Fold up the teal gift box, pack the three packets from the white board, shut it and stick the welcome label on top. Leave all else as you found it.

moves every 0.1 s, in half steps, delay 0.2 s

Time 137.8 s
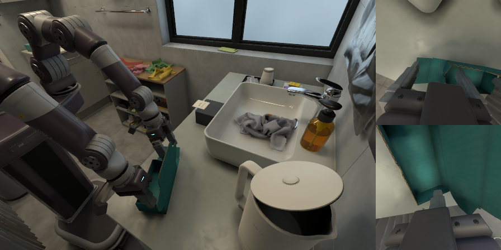C540 R462632314538592492590461481000e396525325 L473632366528592473486477404093e410531402

L499522488477502503500
L496508474
L494492469
L495482472
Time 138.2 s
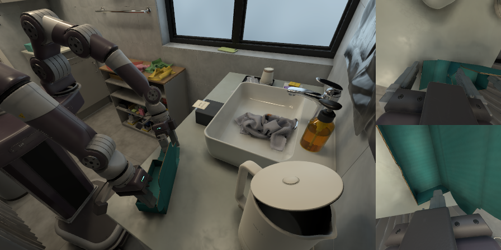C540 R462632314538592491590461481000e396525325 L473637366525587458486461409094e411539407

L495484472506498496500
L495494472513496490500
L496506479518496488500
L498514486522498490500
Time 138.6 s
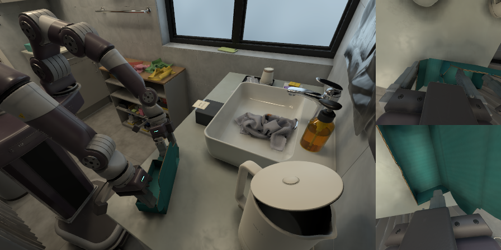C540 R462632314538592491590461481000e396525325 L472634360528588463486465407094e409536402

L498518490521498492500
Re504510500 L498522490521498492500e514492458
L495528487521500492500
L495536482523500493500
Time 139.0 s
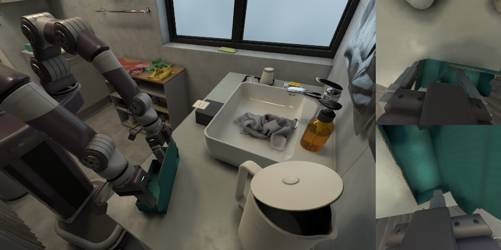C540 R462632314538592491590461481000e396525325 L472636359535591476485480403094e411532396

L495544482523500493500
L496550489515498496500
L497552497
L497552501492500503500
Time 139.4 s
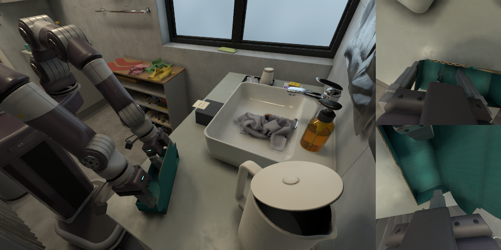C540 R462632314539592491590460481000e397525325 L472637356541591494485501401094e409536389

R504502500499500502500 L504504500500500500500
hold
L507502499
hold
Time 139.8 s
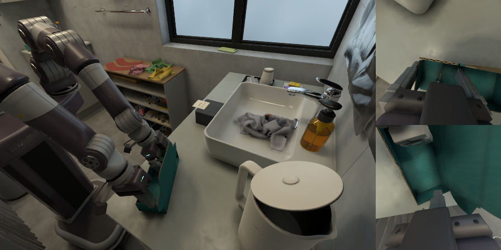C540 R463631314539592491590460481000e396525325 L472638355542591501485508401094e407538386

hold
hold
hold
Re504504502 Le498510505
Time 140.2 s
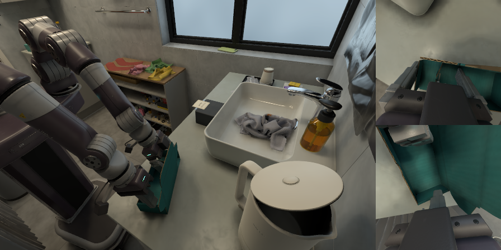C540 R463631314539592491590460481000e396525325 L472638355543590498485505401094e407538386

Re503504499 Le493518510
Re503504499 Le491524511
R497506503e502504501 L498502504495500502500e491518516
R497512503e503506503 L496494505475500507500e500492530
